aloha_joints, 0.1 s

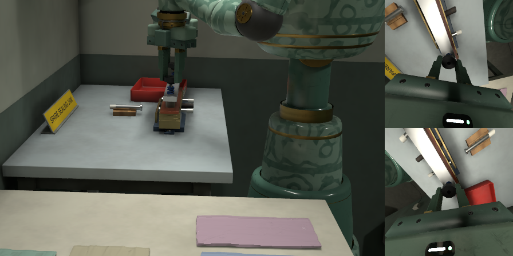R joints 78 39 -124 111 79 -66 -151, 328 -195 933, 0 0 -100, 96 -29 0, 31. L joints 20 -1 -50 93 62 -131 156, 327 -5 934, 0 -1 -100, -84 55 0, 32. Torso joints 508. Base. Camera 249 1390 1202, 2 -96 -27, -100 -2 3
[0.341, -0.009, -0.867, 1.615, 1.080, -2.291, 2.731, 0.29, 1.369, 0.684, -2.169, 1.932, 1.374, -1.146, -2.639, 0.28, 0.508, 0.000, 0.000, 0.000]

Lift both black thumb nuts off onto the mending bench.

[0.330, -0.007, -0.843, 1.666, 1.128, -2.374, 2.755, 0.20, 1.398, 0.698, -2.167, 1.958, 1.399, -1.164, -2.633, 0.20, 0.508, 0.000, 0.000, 0.000]
